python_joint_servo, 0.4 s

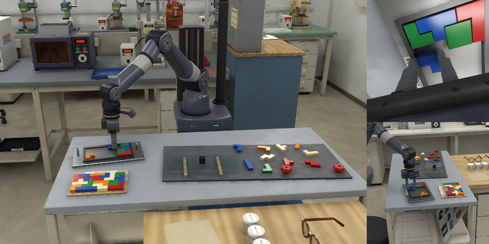R joints 44 55 58 0 67 -141, 477 -402 33, 0 0 -100, 99 13 0, 35. Torso joints 424. Base. Camera 1923 -259 716, -92 9 -38, 10 99 0
arm.servo_j([0.767, 0.955, 1.011, 0.001, 1.175, -2.468])
arm.gripper.move(0.035)
torso.move(0.424)
base.move(0.000, 0.000, 0.000)

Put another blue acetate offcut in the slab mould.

arm.servo_j([0.767, 0.957, 1.006, 0.001, 1.180, -2.468])
arm.gripper.move(0.050)
